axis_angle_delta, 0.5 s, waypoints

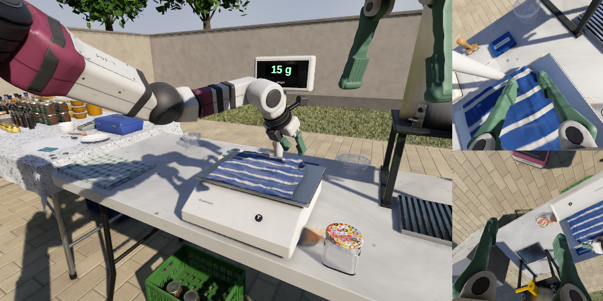R 522 71 387, 0 0 -100, 0 100 0, 100. L 637 453 172, 57 28 -77, 44 -90 0, 36. Camera 279 -155 415, 23 91 -35, 97 -26 -2

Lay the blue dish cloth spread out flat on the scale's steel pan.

right position: 0.0 0.1 0.0
left position: -1.2 0.8 -3.1; rotation: -0.09 0.28 -0.95 9.8; gripper: 2.6
